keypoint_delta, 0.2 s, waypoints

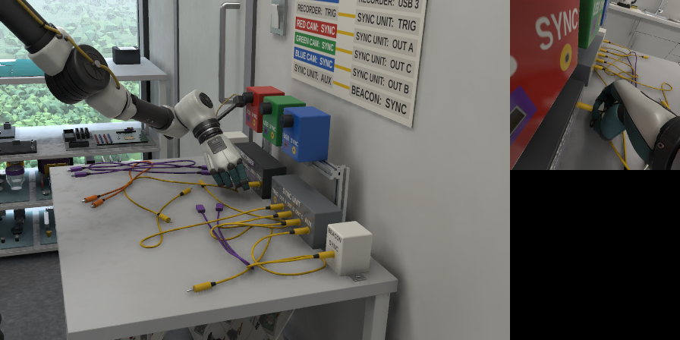R -8 474 1290, 42 90 7, 25 -4 -97, 0, tips 15 40 106, 19 55 108, 6 45 63, -10 43 56, -22 42 51. Base. Camera 494, 1 31 95, 100 -3 0

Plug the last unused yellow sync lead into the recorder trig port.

R510494507503499503503499503t507524481i506475480m500500500r500500500l500500500 B500500500
